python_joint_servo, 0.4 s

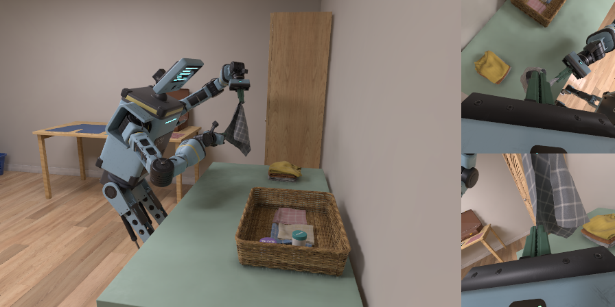R joints 79 40 -62 127 -129 20 25, 450 31 262, 33 94 -2, 93 -33 -13, 2. L joints 147 36 -87 85 122 -78 169, 531 104 446, 23 -53 -82, -92 -40 0, 2. Torso joints 421. Base. Camera 824 -1708 622, -18 95 -25, 98 19 1
right.servo_j([1.377, 0.704, -1.088, 2.217, -2.247, 0.344, 0.433])
right.gripper.move(0.002)
left.servo_j([2.560, 0.636, -1.517, 1.491, 2.129, -1.370, 2.948])
left.gripper.move(0.002)
torso.move(0.421)
base.move(0.000, 0.000, 0.000)

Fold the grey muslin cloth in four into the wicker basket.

right.servo_j([1.538, 0.828, -1.101, 2.287, -2.119, 0.555, 0.486])
right.gripper.move(0.000)
left.servo_j([2.570, 0.603, -1.563, 1.490, 2.102, -1.419, 2.988])
left.gripper.move(0.001)
